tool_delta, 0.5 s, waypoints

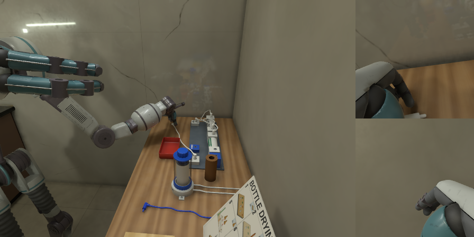R -184 76 347, 63 21 75, 76 -1 -65, 119, tips 21 -14 152, 30 130 154, 6 130 155. L -31 706 1366, 23 97 8, 31 0 -95, 13, tips 24 -35 133, 26 -82 135, 9 -54 93. Base. Camera 724, 0 44 90, 100 1 0

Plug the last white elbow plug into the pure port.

R500500500499500500500t500500500m500500500 L495500519500500500500t500500500m500500500 B500500500
